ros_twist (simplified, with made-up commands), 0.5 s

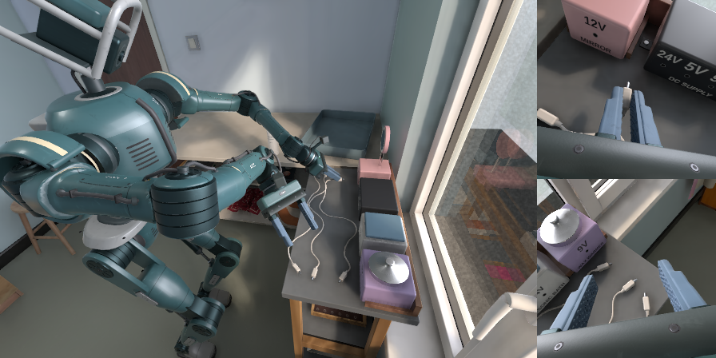R 503 -105 151, 53 -52 -67, -71 -70 -1, 70. L 610 260 59, 75 9 -66, 13 -99 0, 10. Base. Camera 537 -511 620, -19 78 -59, 98 16 -10

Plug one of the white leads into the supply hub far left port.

right_twist: {linear: {x: 0.000, y: 0.000, z: 0.000}, angular: {x: 0.00, y: 0.00, z: 0.00}}
right_gripper: {position: 0.070}
left_twist: {linear: {x: 0.040, y: -0.054, z: -0.014}, angular: {x: -0.01, y: 0.00, z: -0.38}}
left_gripper: {position: 0.006}
cmd_vel: {linear: {x: 0.000, y: 0.000}, angular: {z: 0.000}}
